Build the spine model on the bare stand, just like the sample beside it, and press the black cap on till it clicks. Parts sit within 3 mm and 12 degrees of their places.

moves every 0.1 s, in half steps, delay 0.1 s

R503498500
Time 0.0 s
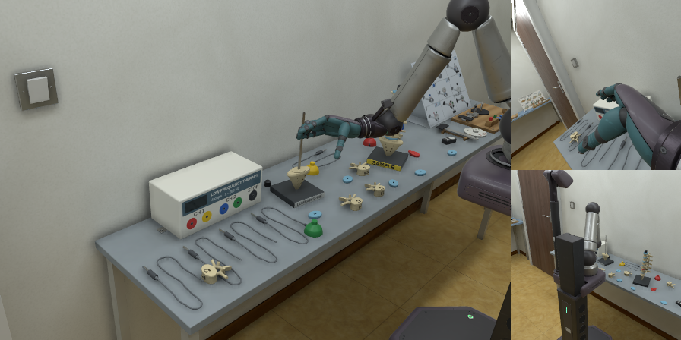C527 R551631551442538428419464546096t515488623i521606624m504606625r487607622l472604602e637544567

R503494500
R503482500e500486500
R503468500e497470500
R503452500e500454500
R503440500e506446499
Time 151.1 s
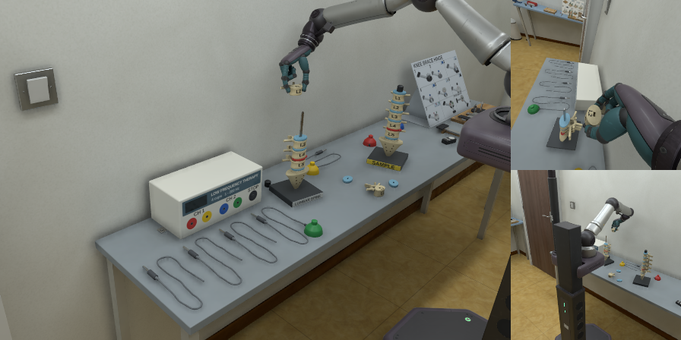C527 R537616619513593467407499462025t515519624i515571626m506545563r490542556l478542551e624539602

R507504470
R507500488
hold
hold
hold
hold
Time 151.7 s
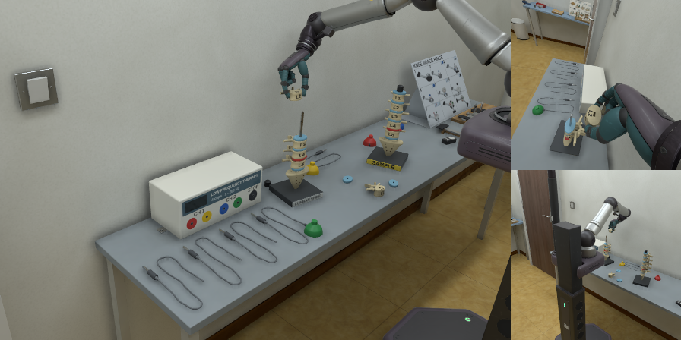C527 R537617614514593467409499459025t515519624i515571626m506545563r490542556l478542551e622538600

hold
R506498502
hold
R506498502
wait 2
R509500487e507492500
R517502473500502500500e514480495
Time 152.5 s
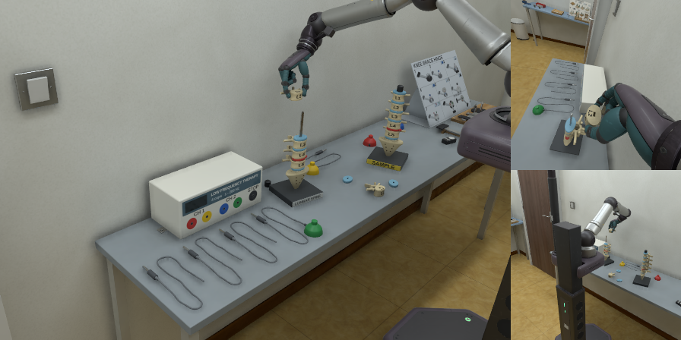C527 R538617614514593467409499459025t515519624i515571626m506545563r490542556l478542551e622538600

R522506459
R524506453502504501500
R522508456
R519510467500504500500
R512512479
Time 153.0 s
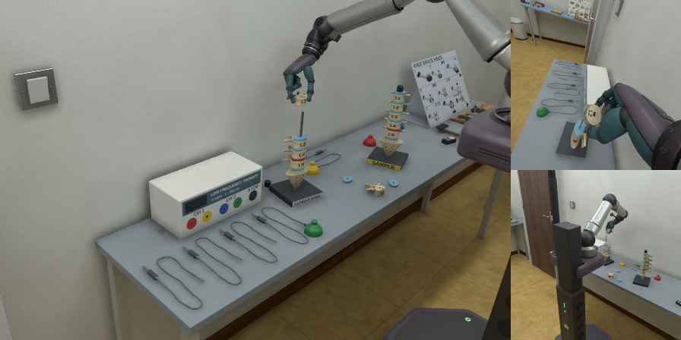C527 R541619606513594467408499461025t515519624i515571626m506545563r490542556l478542551e626531597

R508512489
R505510494
R504508498
R503508500
R504508501
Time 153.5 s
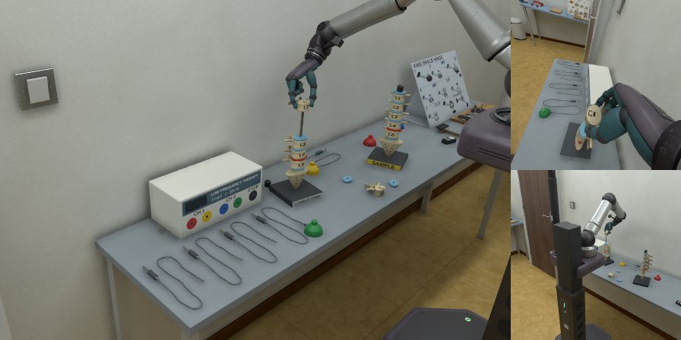C527 R543622603513593467408499462025t515519624i515571626m506545563r490542556l478542551e626530596

R504510501
R504510501
R503508500
hold
hold
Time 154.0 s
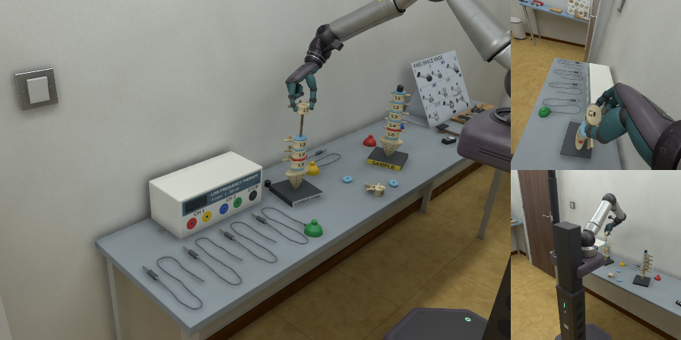C527 R543624603513593467408499462025t515519624i515572626m506545563r490542556l478542551e626531596

hold
hold
R504504501
R504514501
R503526500
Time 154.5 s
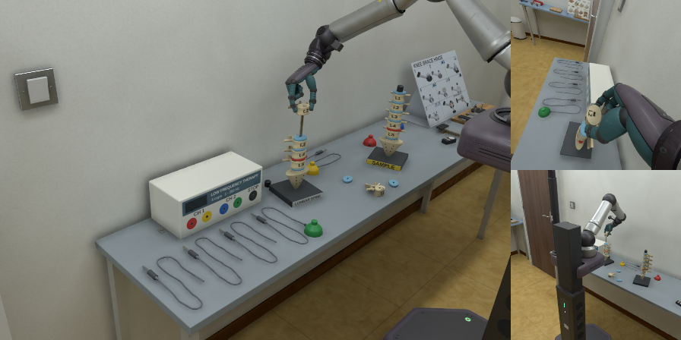C527 R543625603513594467408499462025t515519624i515572626m506545563r490542556l478542551e626531596

R503536500t502512498i501486496r500501500
R503548500e490526517
R503556500
R503558502
R503552502
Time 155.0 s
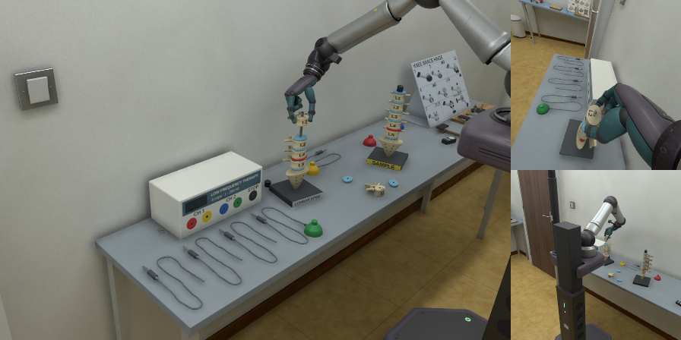C527 R543635603513593467408499462025t516519624i514571625m506545563r490543556l478542550e623536599

R504542501
R504530501
R503520500t499513498i502487497
R503512500
hold
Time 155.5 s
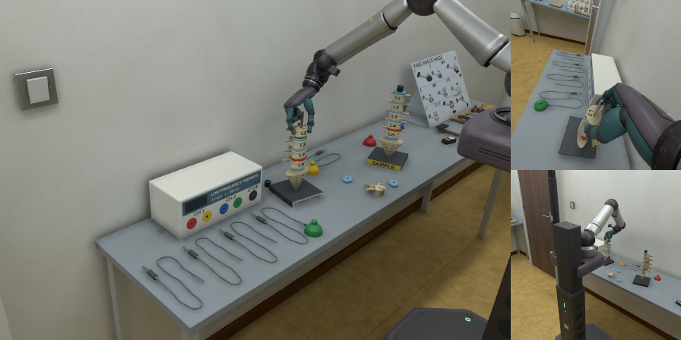C527 R543644603513593467408499462025t516519624i514571625m506545563r490543556l478542550e621541601

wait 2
Rt500506499i501493499
Rt501500500i500499500
Rt500498500i500502500
Rt500496500i500504500
Rt500491500i500511500m500499503r500499502l500499501
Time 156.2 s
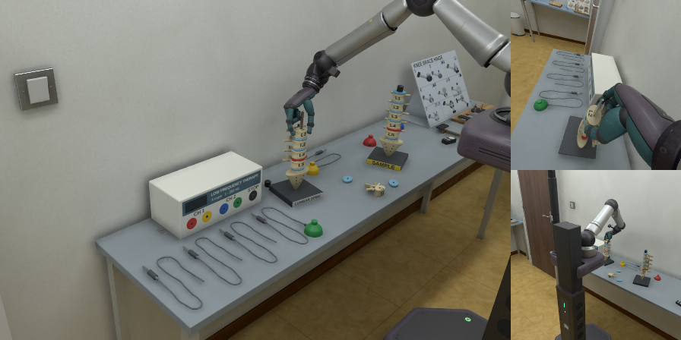C527 R543644603513593467408499462027t516517624i514573625m506545563r490543556l478542550e621542601

Ri501511500m500499506r500500504l501498505
Rt500495500i501507500r500499504l500498504
Rt500499500m500500506r500497504l501498506
Rm500500505r500498504
Rm500499505r500499505l501499504
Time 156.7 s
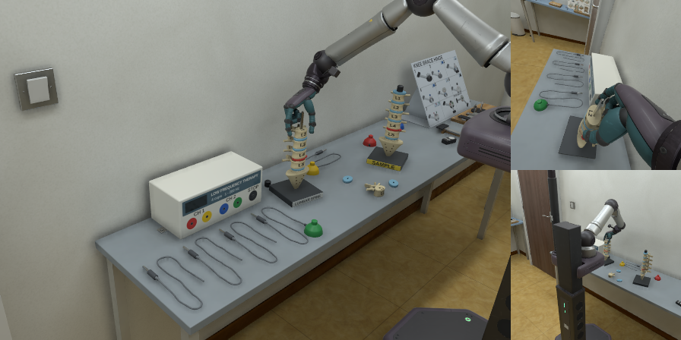C527 R543644603513593467408499462040t515509624i515584625m506544569r490541561l478540555e621542601

R503494502
R503484502r500500502
R499474512r500500501
R491464526
R483462547
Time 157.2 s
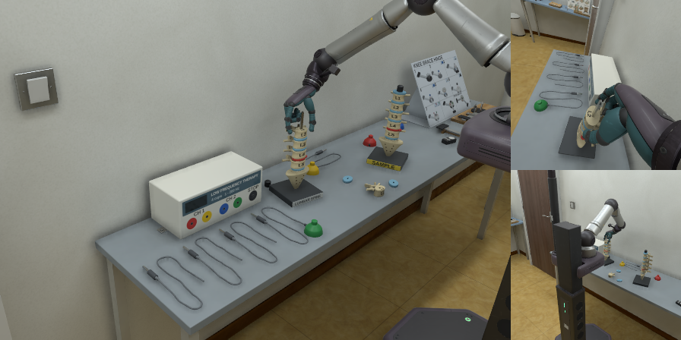C527 R543642604513593467408499462039t515509624i515584625m506543574r490540565l479539559e621541601

R476464564e496532519
R475470571
R475478568
R482484551
hold
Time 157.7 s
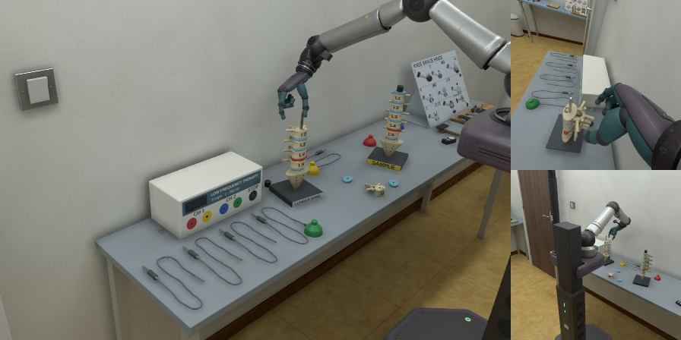C527 R537635617513593467408499462039t515509624i515584625m506543574r490540566l479539559e620547604

R500496510
hold
R503498500
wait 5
Ri500501500
R503498500t500495501i500507501
Rt500487501i500514501
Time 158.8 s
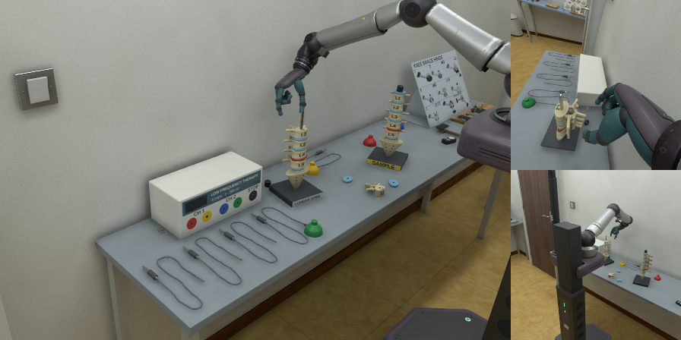C527 R536634621513593467408499462039t515509624i515584625m506543574r490540566l479539559e619550605

Rt500482499i500518499
Rt500484498i500514498
Ri500508498
Rt500495499
hold
